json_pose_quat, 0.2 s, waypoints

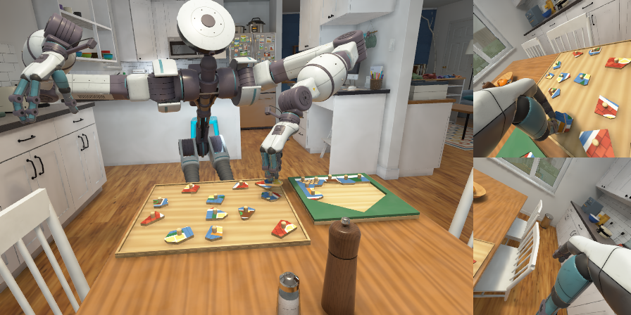R 519 -538 312, 0 1 -100, 82 -57 0, 119, tips 21 -14 152, 30 130 154, 6 130 155. L 684 76 83, 0 1 -100, -63 78 1, 0, tips 21 -45 153, 24 -73 154, 9 -55 80. Base. Camera 1424 -269 407, -91 28 -31, 30 95 -4
{"right": {"position": [0.519, -0.538, 0.312], "rotation": [0.002, -0.886, -0.464, -0.002], "gripper": 0.119, "thumb": [0.021, -0.014, 0.152], "index": [0.030, 0.130, 0.154], "middle": [0.006, 0.130, 0.155]}, "left": {"position": [0.684, 0.076, 0.083], "rotation": [0.000, 0.334, -0.943, -0.006], "gripper": 0.000, "thumb": [0.021, -0.045, 0.153], "index": [0.024, -0.073, 0.154], "middle": [0.009, -0.055, 0.080]}, "base": [0.000, 0.000, 0.000]}

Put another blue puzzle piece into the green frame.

{"right": {"position": [0.520, -0.537, 0.313], "rotation": [0.000, -0.885, -0.467, 0.000]}, "left": {"position": [0.691, 0.111, 0.082], "rotation": [0.006, 0.151, -0.989, -0.004], "thumb": [0.022, -0.053, 0.150], "index": [0.025, -0.066, 0.152], "middle": [0.009, -0.056, 0.079]}}
